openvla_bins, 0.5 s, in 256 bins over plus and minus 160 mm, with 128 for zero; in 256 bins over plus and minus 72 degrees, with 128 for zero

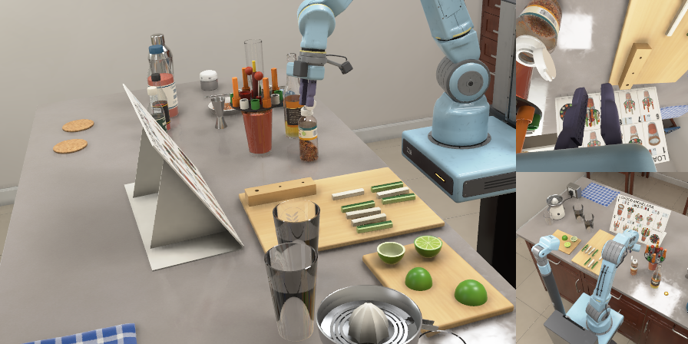R 122 -171 1554, -7 97 22, 53 23 -82, 17. Base. Camera 714, -8 -90 -43

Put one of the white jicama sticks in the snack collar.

184 185 78 148 150 100 61 128 128 128
